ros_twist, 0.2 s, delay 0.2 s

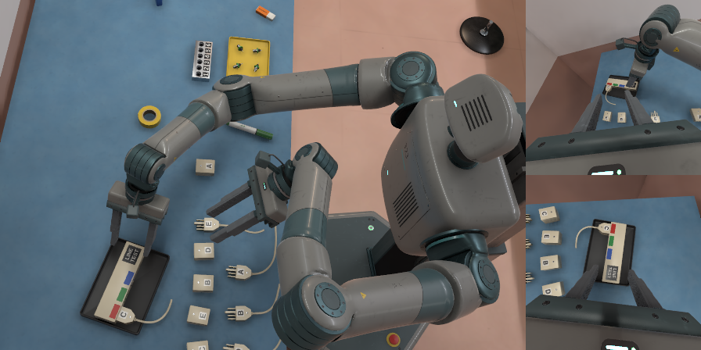R 741 13 97, 18 37 -91, 91 -41 1, 70. L 554 51 298, 73 17 -66, 4 -98 -22, 54. Camera 669 511 1549, -16 -41 -90, -98 12 13

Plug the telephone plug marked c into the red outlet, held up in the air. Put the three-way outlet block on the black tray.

right_twist: {linear: {x: 0.002, y: 0.000, z: 0.004}, angular: {x: 0.00, y: 0.00, z: 0.00}}
right_gripper: {position: 0.070}
left_twist: {linear: {x: 0.000, y: 0.000, z: 0.000}, angular: {x: 0.00, y: 0.00, z: 0.00}}
left_gripper: {position: 0.054}
